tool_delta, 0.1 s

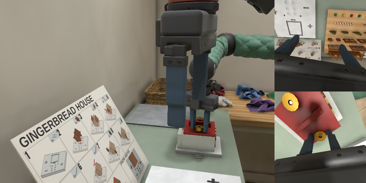R 215 355 847, 0 100 0, 78 0 -63, 37. L 71 106 340, 0 100 0, -43 0 -90, 110. Base. Camera 453, 0 25 97, 100 2 0

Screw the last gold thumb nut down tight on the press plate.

R500500500500500500483 L500500500 B500500500
